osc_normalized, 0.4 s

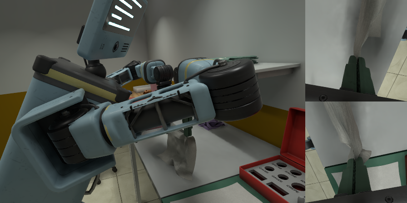R 421 -83 174, -1 1 -100, 100 -1 -1, 2. L 418 125 172, 0 1 -100, -100 0 0, 2. Base. Camera 134 -691 466, 25 94 -24, 95 -28 -10

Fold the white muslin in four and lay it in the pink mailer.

[0.324, 0.002, -0.270, 0.000, 0.000, 0.000, 1.00, 0.326, -0.003, -0.268, -0.016, 0.003, -0.002, 1.00, 0.000, 0.000, 0.000]
